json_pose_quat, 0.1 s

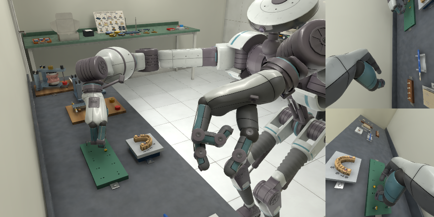R 885 -50 51, 1 0 -100, 37 93 0, 6, tips 24 39 133, 27 77 135, 8 54 93. L 806 422 263, 54 46 -70, -71 70 -8, 10, tips 21 -36 153, 23 -80 155, 9 -55 93. Base. Camera 1046 670 527, -43 -79 -44, -88 48 0
{"right": {"position": [0.885, -0.050, 0.051], "rotation": [0.005, 0.188, 0.982, 0.001], "gripper": 0.006, "thumb": [0.024, 0.039, 0.133], "index": [0.027, 0.077, 0.135], "middle": [0.008, 0.054, 0.093]}, "left": {"position": [0.806, 0.422, 0.263], "rotation": [0.369, -0.372, 0.845, 0.112], "gripper": 0.010, "thumb": [0.021, -0.036, 0.153], "index": [0.023, -0.080, 0.155], "middle": [0.009, -0.055, 0.093]}, "base": [0.000, 0.000, 0.000]}

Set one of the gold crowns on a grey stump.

{"right": {"position": [0.885, -0.050, 0.048], "rotation": [0.006, 0.194, 0.981, 0.000], "middle": [0.009, 0.054, 0.093]}, "left": {"position": [0.807, 0.422, 0.263], "thumb": [0.022, -0.037, 0.154], "index": [0.023, -0.079, 0.155]}}
